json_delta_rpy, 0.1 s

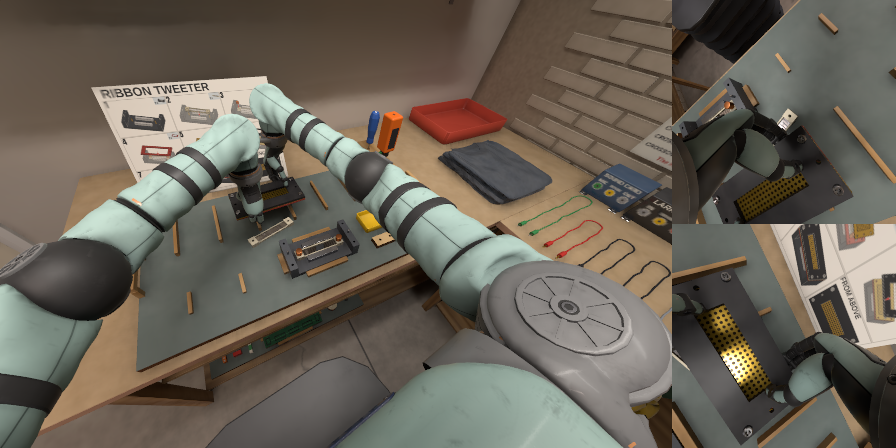R 617 -191 90, -58 -12 -80, 79 17 -59, 25, tips 13 20 104, 18 58 105, 3 58 106. L 564 -80 90, 59 6 -81, 80 8 59, 25, tips 13 -20 105, 17 -58 105, 4 -58 106. Base. Camera 136 -45 515, 52 -37 -77, -51 -86 7

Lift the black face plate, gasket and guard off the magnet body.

{"right": {"grip": 0.27}, "left": {"grip": 0.13, "thumb": {"thumb_x": 0.2, "thumb_y": -1.0, "thumb_z": -0.7}}, "base": {"forward": 2.1, "left": 3.4, "turn_left": -0.2}}
